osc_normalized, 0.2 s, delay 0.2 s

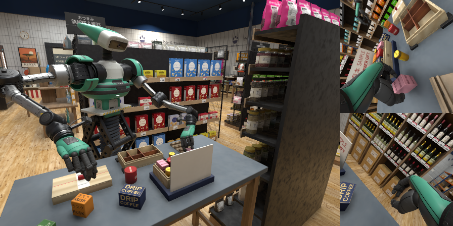R 455 -532 191, 36 -5 -93, 92 -17 36, 11, tips 15 34 124, 24 60 125, 7 60 125, -10 40 66, -21 39 60. L 570 26 62, 33 -5 -94, 17 99 1, 32, tips 15 -14 125, 15 -79 126, 6 -43 74, -10 -40 66, -21 -40 60. Base. Camera 892 -828 518, -45 85 -26, 88 47 1

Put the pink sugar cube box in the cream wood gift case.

[0.000, 0.000, 0.000, 0.000, 0.000, 0.000, 0.76, 0.000, 0.000, 0.000, 0.000, 0.000, 0.000, 0.000, 0.000, 0.000, 0.000, 0.000, 0.000, 0.000, 0.000, 0.000, 0.000, 0.000, 0.000, 0.000, 0.000, 0.000, 0.60, 0.001, -0.022, 0.000, 0.000, 0.031, 0.000, 0.000, 0.000, 0.000, 0.000, 0.000, 0.000, 0.000, 0.000, 0.000, 0.000, 0.000, 0.000]
